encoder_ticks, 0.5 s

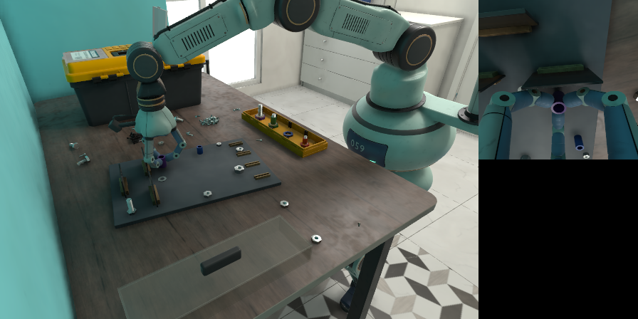R joints 14 55 46 3 68 121, 633 -167 27, 0 0 -100, -72 -69 0, 15, tips 0 -15 132, 14 8 132, -13 8 132. Torso joints 161. Base. Camera 835 505 453, -46 -71 -53, -83 55 -1
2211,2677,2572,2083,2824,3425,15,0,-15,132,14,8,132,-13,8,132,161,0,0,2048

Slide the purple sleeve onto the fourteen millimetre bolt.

2237,2536,2741,2088,2797,3396,0,0,-13,131,10,6,129,-9,5,129,161,0,0,2048
